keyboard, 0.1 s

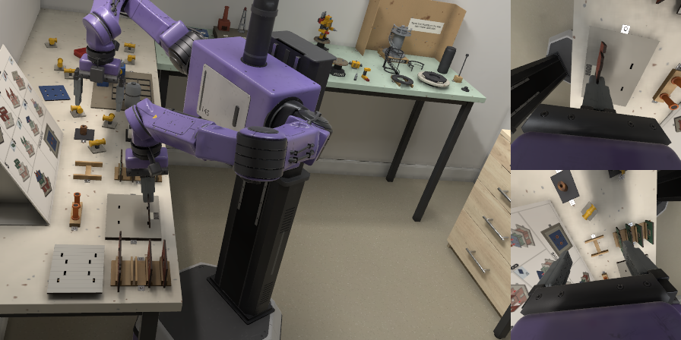R -288 682 1302, 0 100 0, 100 0 3, 94. L -110 790 1076, 12 99 2, -97 12 -19, 3. Base. Camera 863, 10 53 84, 98 -19 0

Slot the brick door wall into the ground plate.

L> f2 x3
